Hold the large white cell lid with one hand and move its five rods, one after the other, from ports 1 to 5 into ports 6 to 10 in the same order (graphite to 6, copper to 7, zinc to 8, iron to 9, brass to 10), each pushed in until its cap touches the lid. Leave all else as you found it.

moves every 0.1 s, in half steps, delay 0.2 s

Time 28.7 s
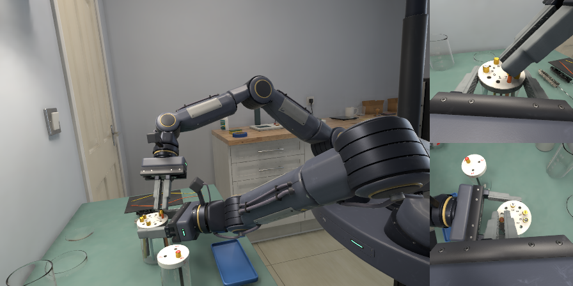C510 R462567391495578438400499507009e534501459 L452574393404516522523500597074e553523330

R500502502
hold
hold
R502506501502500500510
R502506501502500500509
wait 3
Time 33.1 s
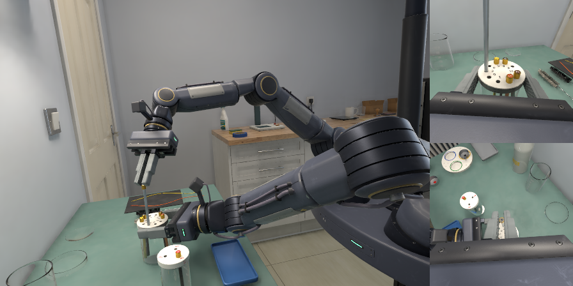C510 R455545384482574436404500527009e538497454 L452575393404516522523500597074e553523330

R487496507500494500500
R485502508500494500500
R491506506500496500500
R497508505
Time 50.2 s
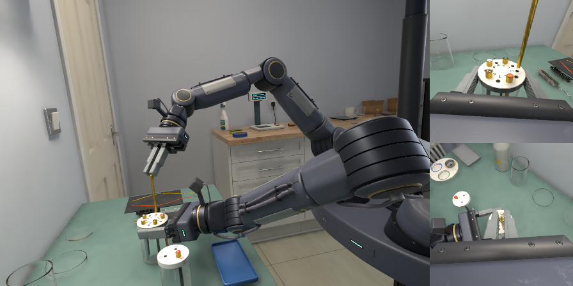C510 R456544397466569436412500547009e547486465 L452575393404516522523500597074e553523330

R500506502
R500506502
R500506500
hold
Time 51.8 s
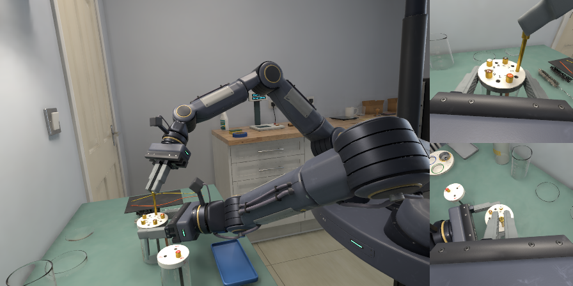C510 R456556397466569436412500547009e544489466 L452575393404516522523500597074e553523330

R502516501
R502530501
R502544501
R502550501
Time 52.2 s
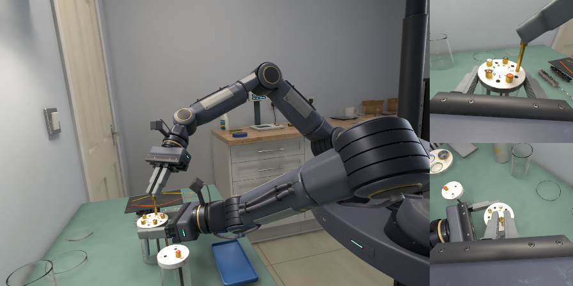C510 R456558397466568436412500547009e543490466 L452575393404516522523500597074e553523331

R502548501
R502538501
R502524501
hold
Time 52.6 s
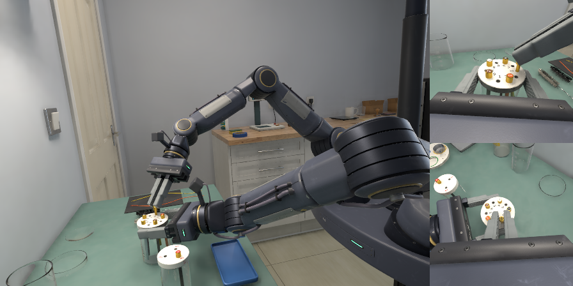C510 R456567397466569436412500547009e540493467 L452575393404516522523500597074e553523330

R502502501
hold
hold
R502506500502500500511
hold
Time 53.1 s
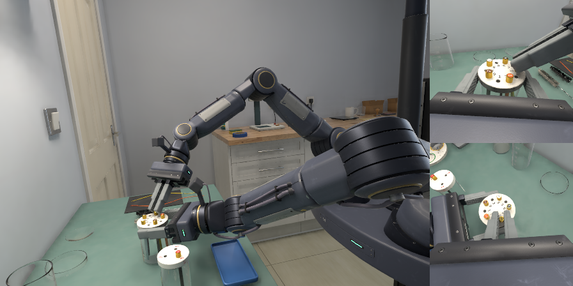C510 R456568397466569436412500547009e539493467 L452575393404516522523500597074e553523330

hold
hold
hold
hold
R502490501
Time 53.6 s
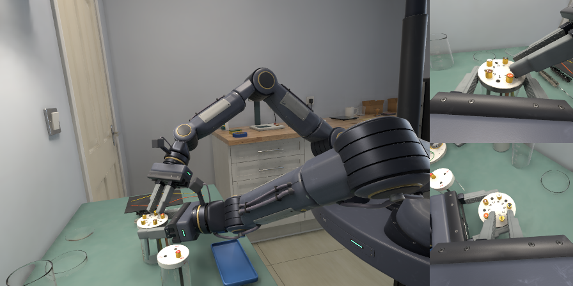C510 R456570397466569436412500547020e539494466 L452575393404516522523500597074e553523330

R502482501
R505466505
R510444516
R517438531
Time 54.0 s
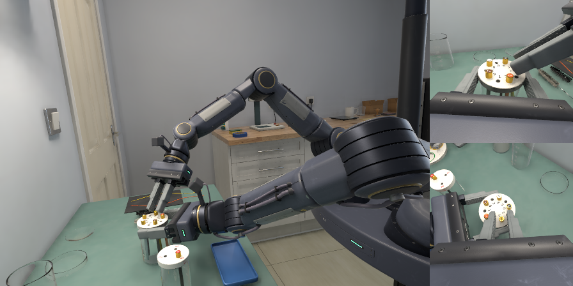C510 R456567397466570437412500547020e541492466 L452575393404516522523500597074e553523330

R526444543
R531456552
R532464560
R525476547
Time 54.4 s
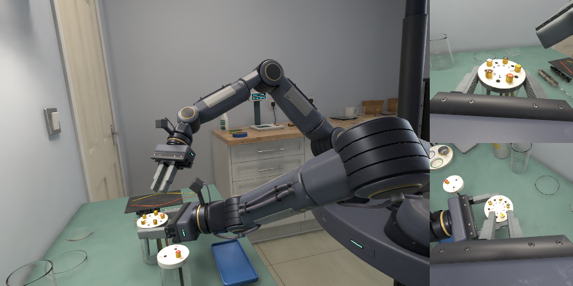C510 R461555405466569437412500547020e549484472 L452575393404516522523500597074e553523330

R513488522
hold
R502500500
hold
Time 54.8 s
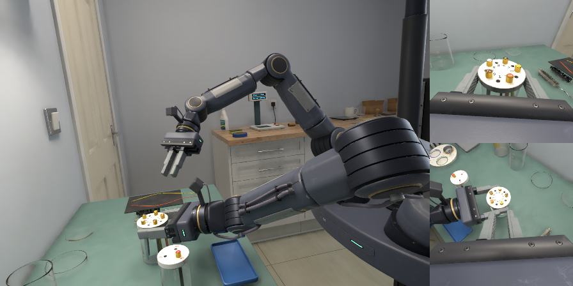C510 R464550413466569436412500547020e553482476 L452575393404516522523500597074e553523330

L504508499500500498522
hold
hold
hold
hold
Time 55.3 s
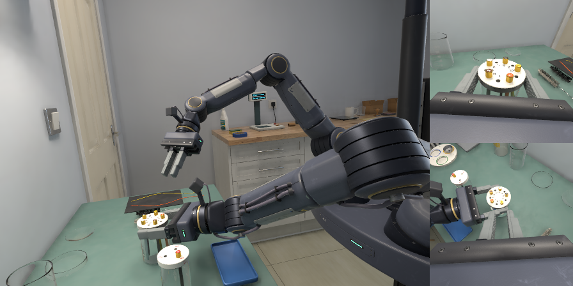C510 R464551413466570437412500547020e553482476 L452576393404517522523500597090e553524330

hold
L514492497
L537482491
L560474486
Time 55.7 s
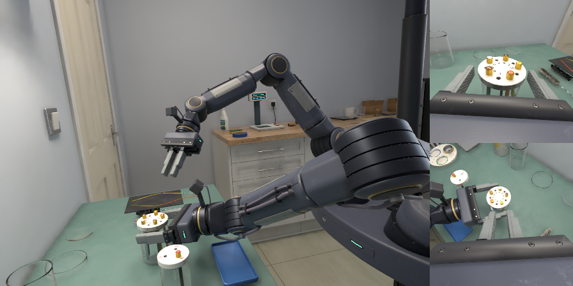C510 R464551413466569437412500547020e553482476 L453576393404517522523500597096e553523330

L574470483
L580468481
L582464481
L568464484e546452485
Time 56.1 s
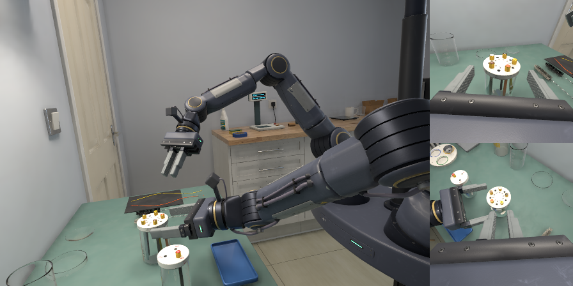C510 R464551413466569436412500547020e553482476 L466570389404517522523500597096e562514324

L551470488
L529480493
L512492497
hold
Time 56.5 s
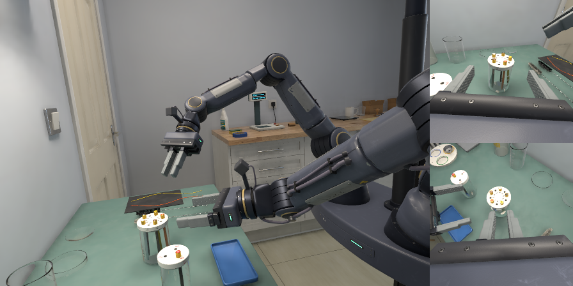C510 R465551413466569436412500547020e553482476 L479564386404517522523500597096e570506321

hold
hold
hold
hold
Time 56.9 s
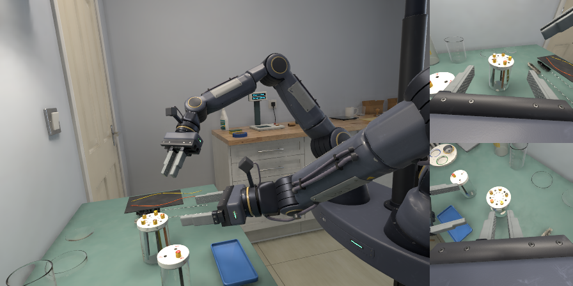C510 R464551412466570437412500547020e553482476 L480563386404517522523500597096e570506321

hold
hold
hold
hold
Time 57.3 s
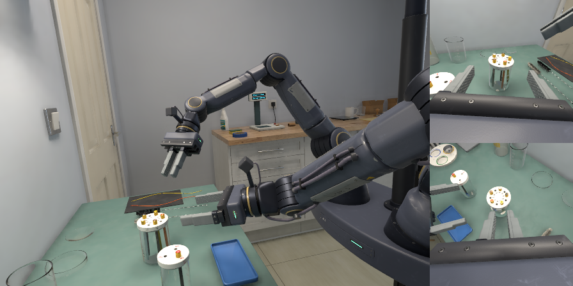C510 R464551412466570437412500547020e553482476 L480563386404517522523500597096e570506321

done
